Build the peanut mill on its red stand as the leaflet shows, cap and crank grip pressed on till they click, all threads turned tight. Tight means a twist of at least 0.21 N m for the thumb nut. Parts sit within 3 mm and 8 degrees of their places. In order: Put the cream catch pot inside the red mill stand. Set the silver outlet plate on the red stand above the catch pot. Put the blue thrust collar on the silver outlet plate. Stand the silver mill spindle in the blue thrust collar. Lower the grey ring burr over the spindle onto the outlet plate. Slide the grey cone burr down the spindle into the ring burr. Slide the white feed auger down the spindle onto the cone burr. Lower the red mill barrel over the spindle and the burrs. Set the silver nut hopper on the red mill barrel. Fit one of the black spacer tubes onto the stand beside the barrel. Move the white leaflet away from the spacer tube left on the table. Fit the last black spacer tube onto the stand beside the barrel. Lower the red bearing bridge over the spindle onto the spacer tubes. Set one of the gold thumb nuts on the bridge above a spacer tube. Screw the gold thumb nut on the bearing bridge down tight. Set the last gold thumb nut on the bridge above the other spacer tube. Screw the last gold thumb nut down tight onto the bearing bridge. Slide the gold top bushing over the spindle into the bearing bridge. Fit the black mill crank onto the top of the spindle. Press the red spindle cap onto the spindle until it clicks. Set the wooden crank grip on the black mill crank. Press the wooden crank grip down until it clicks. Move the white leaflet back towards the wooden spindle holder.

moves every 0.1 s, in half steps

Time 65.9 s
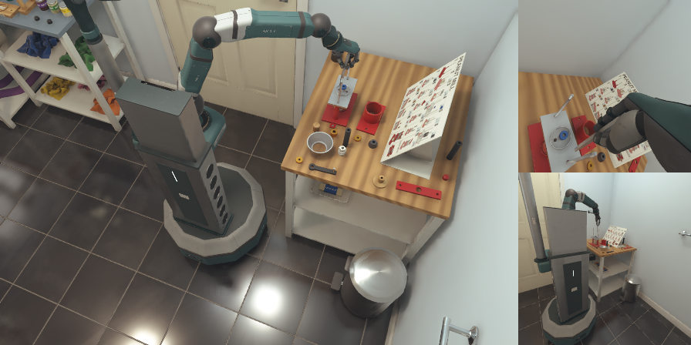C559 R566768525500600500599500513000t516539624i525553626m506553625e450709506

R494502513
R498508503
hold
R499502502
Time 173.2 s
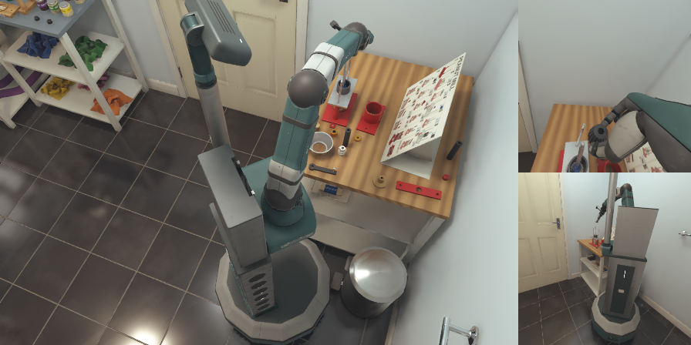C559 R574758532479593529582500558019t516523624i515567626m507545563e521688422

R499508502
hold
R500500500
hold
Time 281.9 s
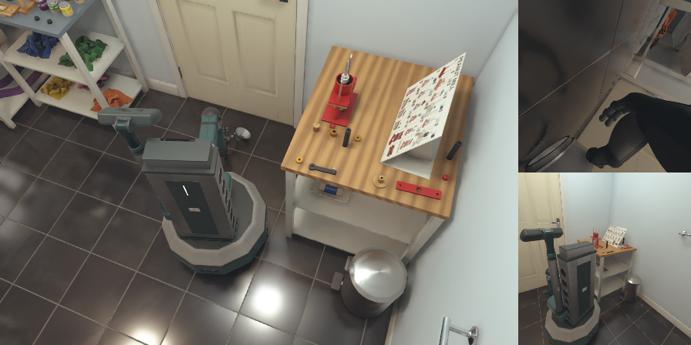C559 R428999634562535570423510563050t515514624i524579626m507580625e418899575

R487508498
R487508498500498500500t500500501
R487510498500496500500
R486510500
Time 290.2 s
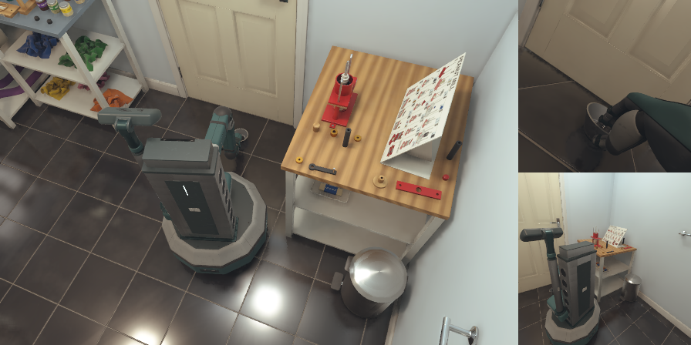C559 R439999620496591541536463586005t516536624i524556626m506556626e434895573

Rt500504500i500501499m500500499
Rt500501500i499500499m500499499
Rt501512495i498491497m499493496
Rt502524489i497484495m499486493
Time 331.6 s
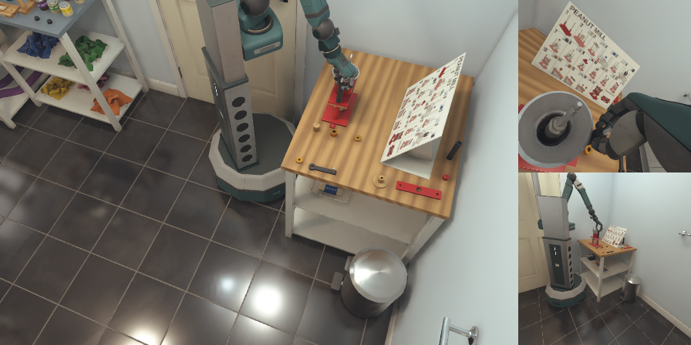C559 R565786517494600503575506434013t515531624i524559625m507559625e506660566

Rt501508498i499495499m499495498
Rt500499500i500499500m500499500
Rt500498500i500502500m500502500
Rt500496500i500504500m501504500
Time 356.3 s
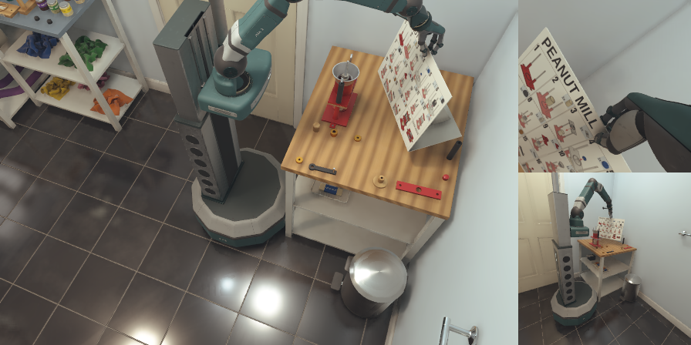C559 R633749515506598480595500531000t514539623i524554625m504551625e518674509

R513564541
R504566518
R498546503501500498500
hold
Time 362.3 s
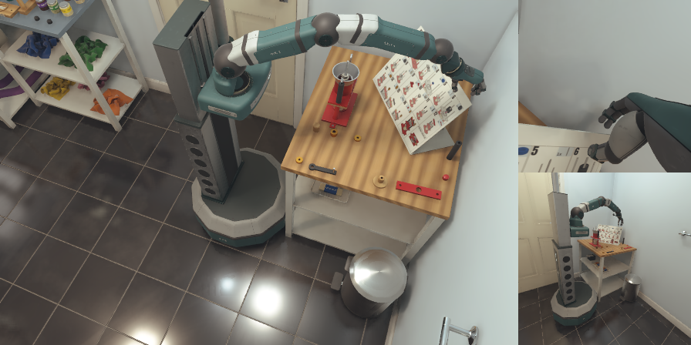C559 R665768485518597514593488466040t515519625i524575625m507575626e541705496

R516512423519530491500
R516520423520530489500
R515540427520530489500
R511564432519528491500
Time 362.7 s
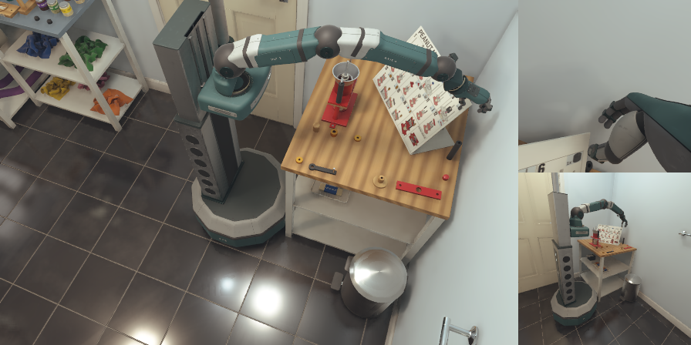C559 R668772470528594522583488445040t515519625i524575625m507575626e543712490

R510588451513520492500
R505604469506512495500
R502606487
R499602494
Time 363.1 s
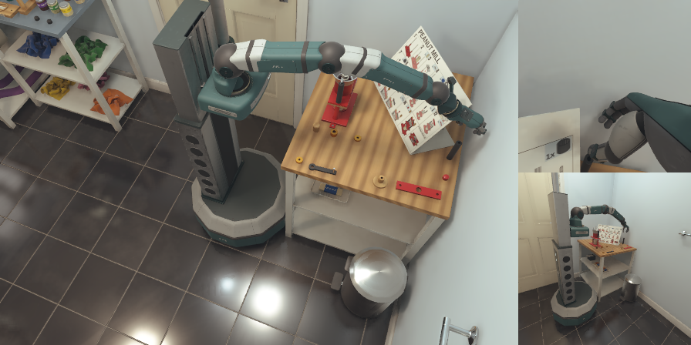C559 R670789464533591525577490437040t515519625i524575625m507575626e546725486

R500584497
R498564499500500500500
R500536500
R500520500
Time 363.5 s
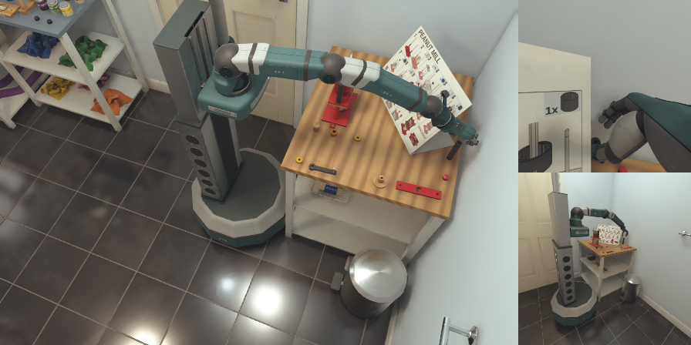C559 R670806464533591525577490437040t515519625i524575625m507574626e547735486

R501508498
R498508499
hold
R500500500
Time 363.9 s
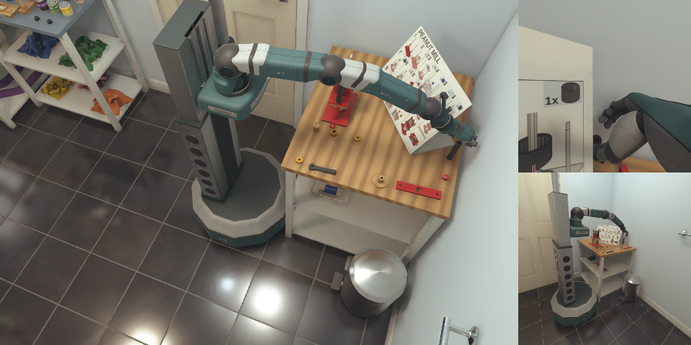C559 R670807463533591525577490437040t515519625i524575625m507574626e547736486

hold
hold
R503514500
R503530500
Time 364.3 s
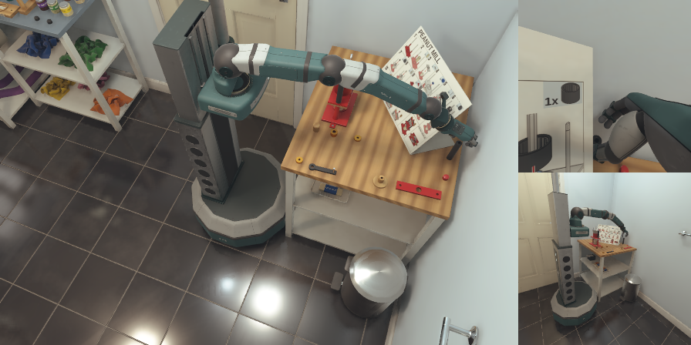C559 R670808463533591525577490437040t515519625i524575625m507574626e547737486

R503538500
R501534498
R500520500
R500508500
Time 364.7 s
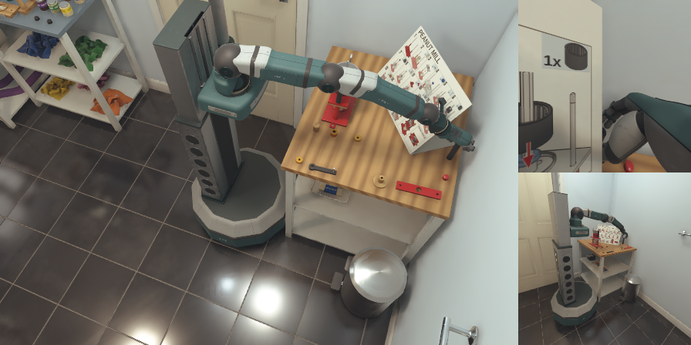C559 R670815463533591525577490437040t515519625i524575625m507574626e547745486

hold
Rt500506500i500495500m500494500
hold
Ri500495500m500494500
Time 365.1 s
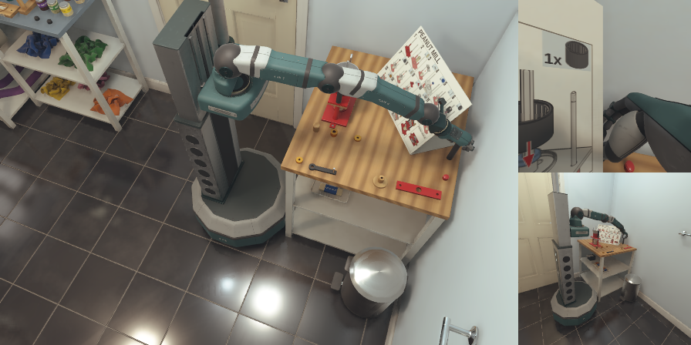C559 R670815463533591525577490437033t515523625i524571625m507570626e547745486

Rt500505500i500495500m500494500
Rt500505500i500495500m500494500
Rt500505500i500495500m500494500
Rt500505500i500495500m500494500
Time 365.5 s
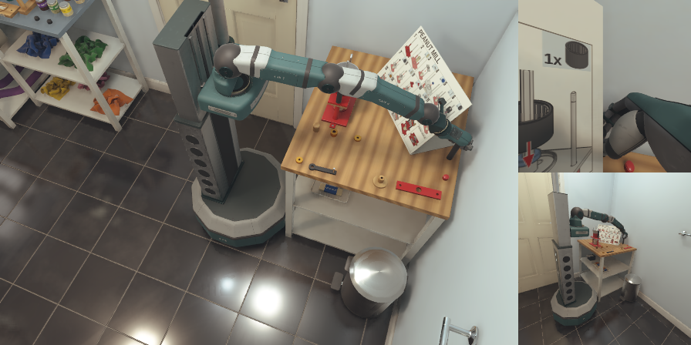C559 R670815463533591525577490437021t515529625i524565625m507563626e547745486

Rt500505500i500495500m500494500
Rt500501499i500495500m500499499
Rt500503499i500499500m500497499
Rt501511497i499497499m499495498
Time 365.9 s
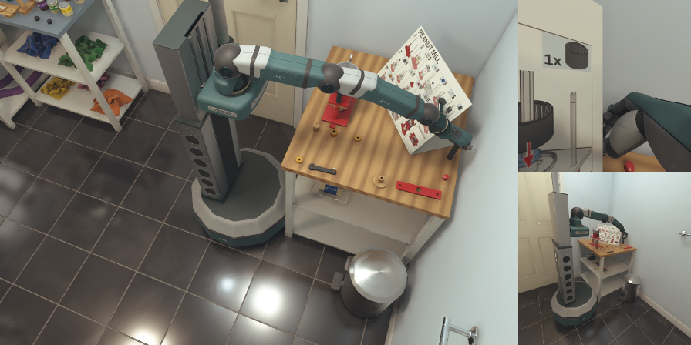C559 R670815463533591525577490437017t515529625i524561626m507561626e547745486

Rt502518495i499494498m499491497
Rt502523492i498491496m499489495
Rt502521493
Ri498491497
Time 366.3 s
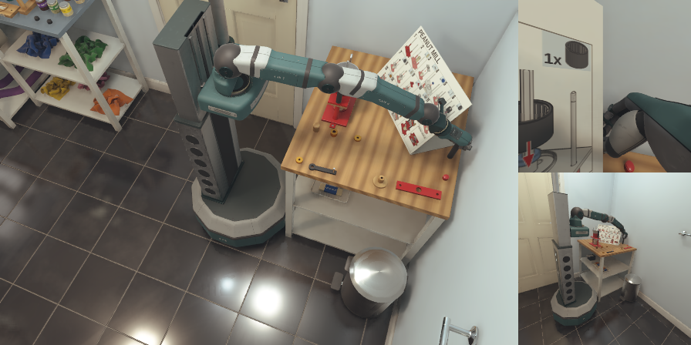C559 R670815463533591525577490437014t516532624i524561625m506560626e547745486

Rt501520493
hold
R500496500
R500476500
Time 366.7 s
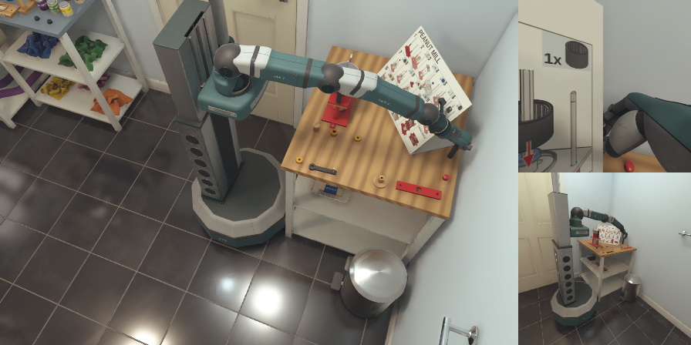C559 R670815463533591525577490437014t516532624i523561625m506560626e547745486

R500450500
R497418500
R494400501
R492388501t499520494
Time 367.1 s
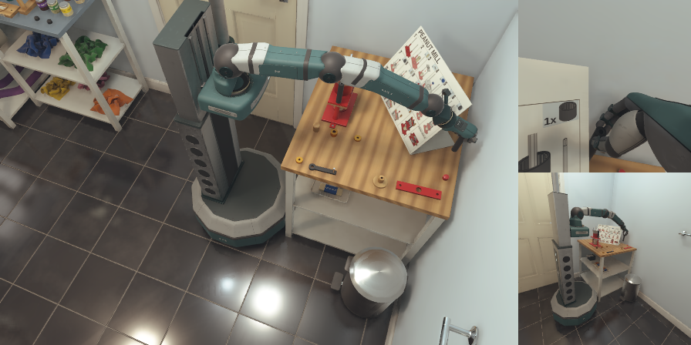C559 R670800463534591525577489437014t516532624i523561625m506560626e546731486

R489386502
R483386503
R477388505
R465392507
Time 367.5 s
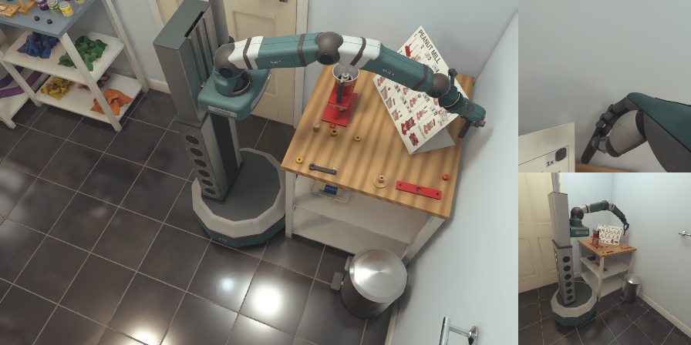C559 R667777464534591525577489437014t515532625i523561625m506560626e542712487

R454398509
R435416513
R414436518
R399462522
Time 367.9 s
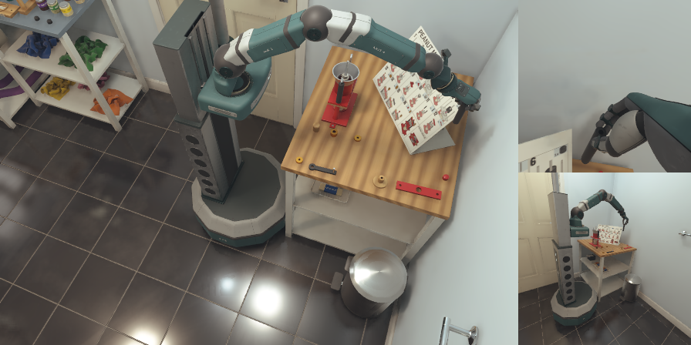C559 R654759467534591525576489436014t515532625i523561625m506560626e530690490

R392480521502502501500
R389492522
R388494526
R389494532
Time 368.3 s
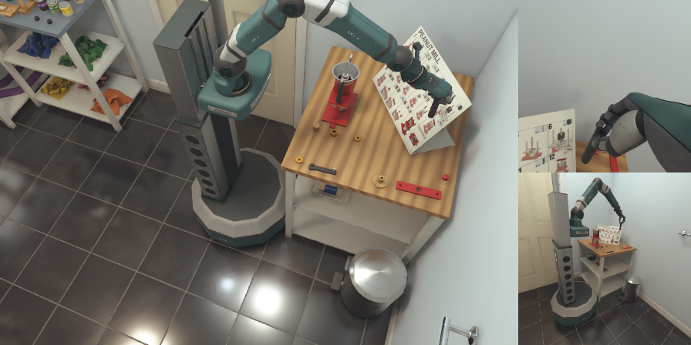C559 R632756471535590525576489436014t515532625i523561625m506560626e514672494

R393494537500498503500
R397492545500496503500
R400492554500494503500
R408492565499490502500
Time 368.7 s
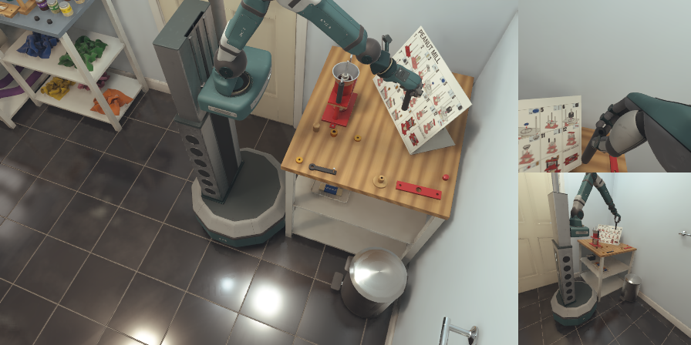C559 R610754480534591526577489437014t515532625i523561625m506560626e497662499

R415490575499488502500
R425490584500486503500
R436490594500482503500
R449490603502478501500
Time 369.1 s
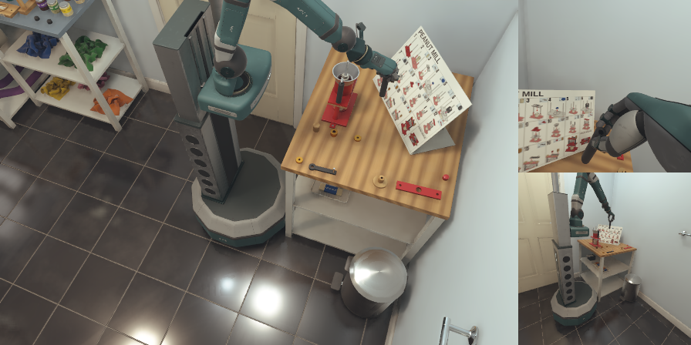C559 R594752496531591528583489445014t515532625i523561625m506560626e482657504

R459490610502476501500
R465490615502476501500
R467490616502474501500
R470490616502472501500
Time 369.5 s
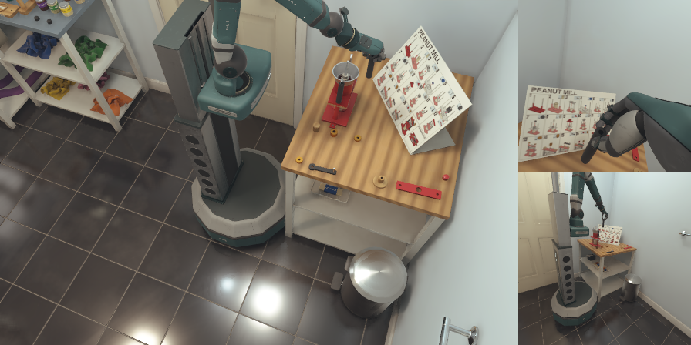C559 R586750517526591533591489459014t515532625i523561625m506560626e473656507

R468490617502472501500t499520493i499491497
R470490616502472501500
R471490610502474501500
R477490591502478501500
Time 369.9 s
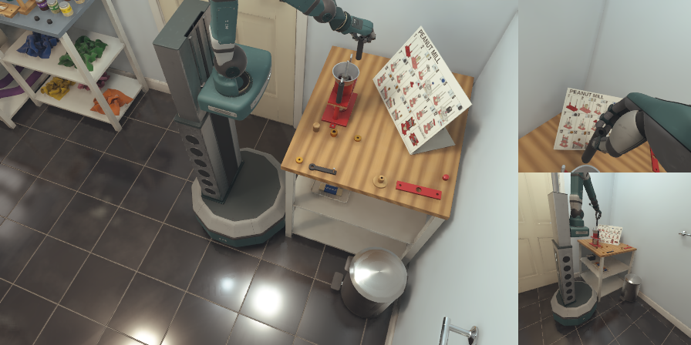C559 R579748539519591537597489477014t514532625i524560625m506560626e470655508

R482494571502484501500
R489500544500490500500
R495506521
R499508509
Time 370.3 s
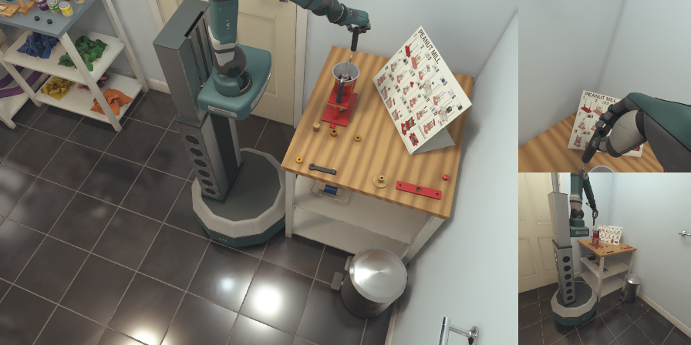C559 R577748548516591538598489484014t514532625i524560625m506560626e470655508

R499508504
R500504503
hold
hold
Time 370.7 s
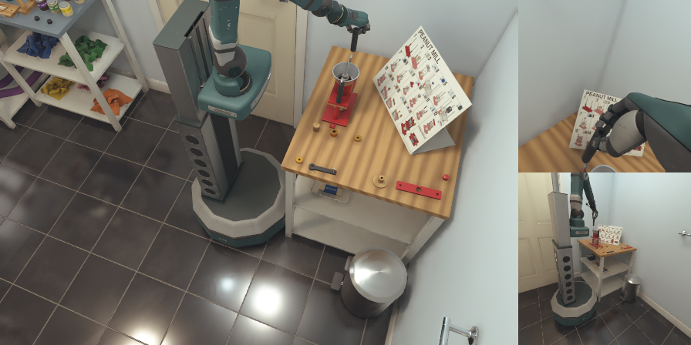C559 R577749548516591538598490484014t514532625i524560625m506560626e470655508

Rt501520493
R500500500500500500500
R502508501495496504500
R502516504491492506500
R504518505491492506500
R502518504492494504500
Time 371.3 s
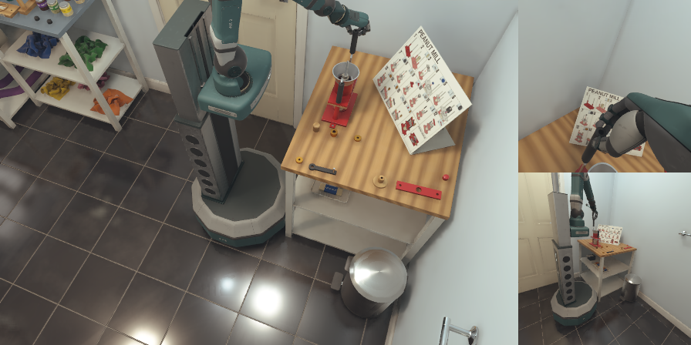C559 R577752549511593535599492489014t514532625i524560625m506560626e473656509

R500518500496496502500
R500518500
R500512500
hold
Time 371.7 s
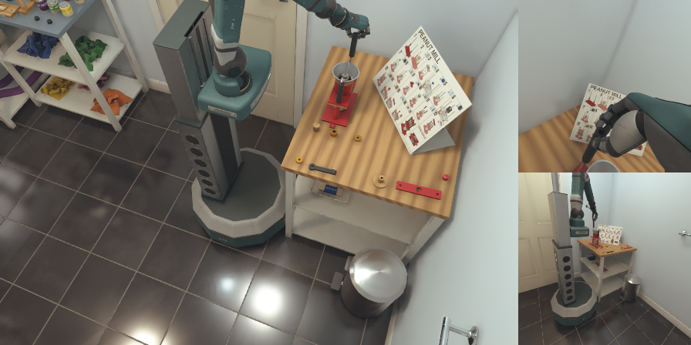C559 R577755549510594533599493491014t514532625i524560625m506560626e476656510

Rt502520493
hold
R500504500
R500522500
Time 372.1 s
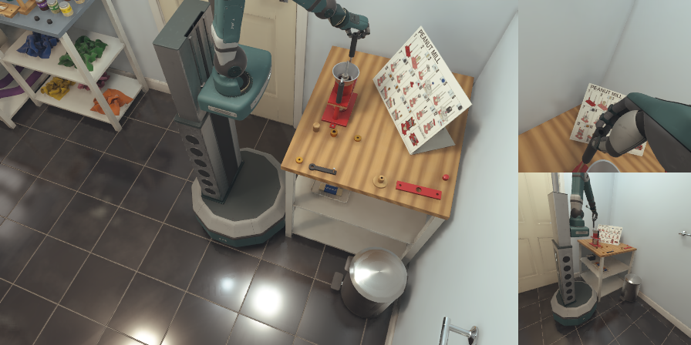C559 R577756549510594533599493491014t514532625i524561625m506560626e476656510

R500544500
R500562500
R500570500
R500572500
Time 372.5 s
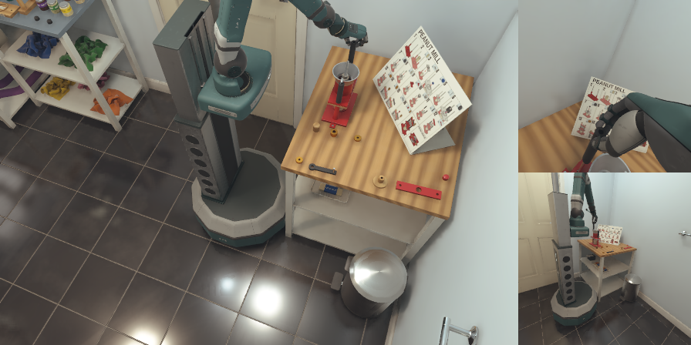C559 R577767549510594533599493491014t514532625i524561625m506560626e484658513

R500572500
R500570500
R500566500
R500550500
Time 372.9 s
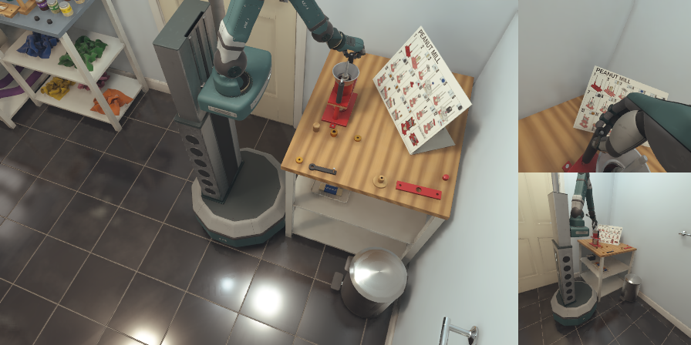C559 R577781549510594533599493491014t514532625i524560625m506560626e496662516

R499534502
R499518502
hold
hold
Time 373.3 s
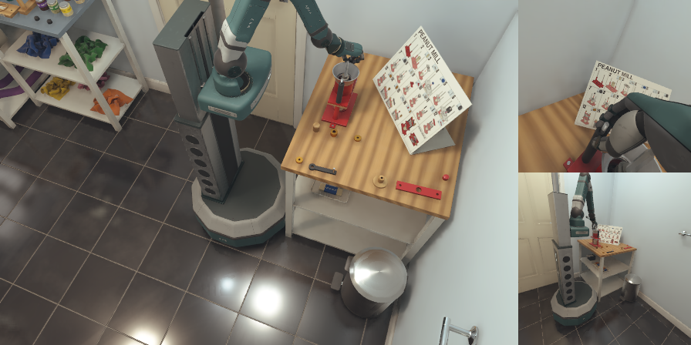C559 R577786549510594533599493491013t514532625i524560625m506561626e500664517

hold
Rt502515495i499493498m500492497
Rt501505499i500498499m500497499
Rt500499500i500501500m500501500
Rt500497500i500503500m500503500
Rt500495500i500505500m500505500
Rt500491499i500510500m500510499
